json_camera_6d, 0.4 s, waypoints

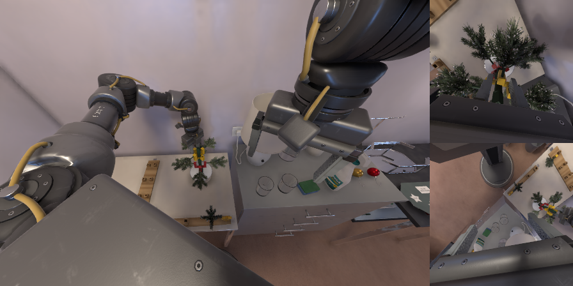R 129 35 268, 0 67 74, -88 -35 32, 110. L -111 30 797, 0 67 74, 67 -55 50, 35. Base. Camera 870, 0 -67 -74
{"right": {"position": [0.129, 0.035, 0.268], "rotation": [-0.477, 0.650, -0.592, -0.879, -0.352, 0.321], "gripper": 0.110}, "left": {"position": [-0.111, 0.030, 0.797], "rotation": [-0.747, -0.491, 0.449, 0.665, -0.553, 0.502], "gripper": 0.035}, "base": [0.000, 0.000, 0.000]}

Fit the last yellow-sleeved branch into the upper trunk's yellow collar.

{"right": {"position": [0.128, 0.035, 0.267], "rotation": [-0.477, 0.650, -0.592, -0.879, -0.352, 0.321], "gripper": 0.110}, "left": {"position": [-0.149, 0.018, 0.728], "rotation": [-0.509, -0.631, 0.585, 0.861, -0.374, 0.346], "gripper": 0.035}, "base": [0.000, 0.000, 0.000]}
